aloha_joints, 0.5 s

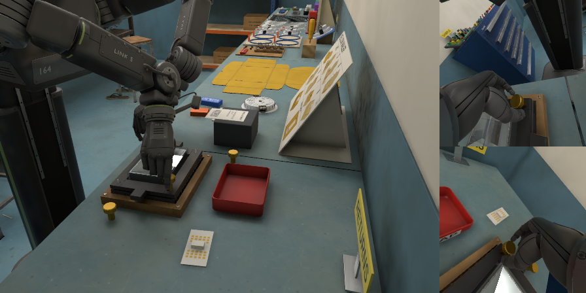R joints 107 16 -129 96 77 -81 139, 541 -126 77, 0 0 -100, 54 -84 0, 21, tips 12 17 104, 13 63 105, 5 36 62, -8 34 55, -18 33 50. L joints 114 17 -136 104 -21 41 82, 381 11 78, 0 0 -100, 66 75 0, 22, tips 13 -15 104, 12 -64 106, 5 -37 62, -8 -34 55, -18 -33 50. Torso joints 660. Base. Camera 929 -600 473, -43 77 -47, 87 49 -1
[1.982, 0.295, -2.374, 1.823, -0.364, 0.715, 1.435, 0.27, 0.013, -0.015, 0.104, 0.012, -0.064, 0.106, 0.005, -0.037, 0.062, -0.008, -0.034, 0.055, -0.018, -0.033, 0.050, 1.871, 0.276, -2.244, 1.681, 1.337, -1.421, 2.418, 0.25, 0.012, 0.017, 0.104, 0.013, 0.063, 0.105, 0.005, 0.036, 0.062, -0.008, 0.034, 0.055, -0.018, 0.033, 0.050, 0.660, 0.000, 0.000, 0.000]

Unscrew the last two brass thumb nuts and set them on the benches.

[1.967, 0.318, -2.356, 1.833, -0.405, 0.697, 1.492, 0.16, 0.013, -0.022, 0.104, 0.012, -0.057, 0.105, 0.006, -0.037, 0.062, -0.008, -0.034, 0.055, -0.018, -0.033, 0.050, 1.898, 0.262, -2.285, 1.693, 1.345, -1.373, 2.407, 0.16, 0.012, 0.021, 0.104, 0.013, 0.057, 0.105, 0.005, 0.036, 0.062, -0.008, 0.034, 0.055, -0.018, 0.033, 0.049, 0.662, 0.000, 0.000, 0.000]
